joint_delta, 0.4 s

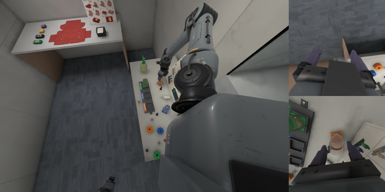R joints 52 100 -121 94 -22 2 -62, 98 -643 116, 0 0 -100, -56 -83 0, 64. L joints -20 2 -3 122 3 -102 1, 314 235 166, 0 0 -100, 0 -100 0, 94. Torso joints 614. Base. Head -80 66. Camera 170 -58 924, 7 -40 -91, -98 -18 0

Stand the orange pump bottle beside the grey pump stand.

R499499499499502500500494 B500500500 E501500
